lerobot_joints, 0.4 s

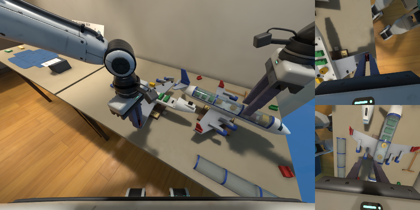R joints 118 67 -99 115 -73 101 -12, 383 -313 201, 0 0 -100, 87 -50 0, 45. L joints 128 21 -124 115 118 -62 136, 373 80 113, 0 0 -100, -87 49 0, 13. Torso joints 270. Base. Head 0 49. Camera 148 0 476, 66 0 -75, 0 -100 0
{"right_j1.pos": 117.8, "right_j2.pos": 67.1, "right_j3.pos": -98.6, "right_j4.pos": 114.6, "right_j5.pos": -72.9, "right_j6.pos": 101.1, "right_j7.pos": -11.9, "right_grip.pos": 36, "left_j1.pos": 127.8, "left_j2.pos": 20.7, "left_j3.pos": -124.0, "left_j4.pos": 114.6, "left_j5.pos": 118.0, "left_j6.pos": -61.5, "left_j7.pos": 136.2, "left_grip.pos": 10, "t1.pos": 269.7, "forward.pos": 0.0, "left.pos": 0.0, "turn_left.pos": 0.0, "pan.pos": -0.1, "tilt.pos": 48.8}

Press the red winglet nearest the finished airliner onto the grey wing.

{"right_j1.pos": 117.8, "right_j2.pos": 67.0, "right_j3.pos": -98.6, "right_j4.pos": 114.4, "right_j5.pos": -72.9, "right_j6.pos": 101.1, "right_j7.pos": -12.0, "right_grip.pos": 36, "left_j1.pos": 126.0, "left_j2.pos": 20.0, "left_j3.pos": -125.3, "left_j4.pos": 114.7, "left_j5.pos": 115.9, "left_j6.pos": -59.6, "left_j7.pos": 137.2, "left_grip.pos": 0, "t1.pos": 269.6, "forward.pos": 0.0, "left.pos": 0.0, "turn_left.pos": 0.0, "pan.pos": -0.1, "tilt.pos": 48.7}
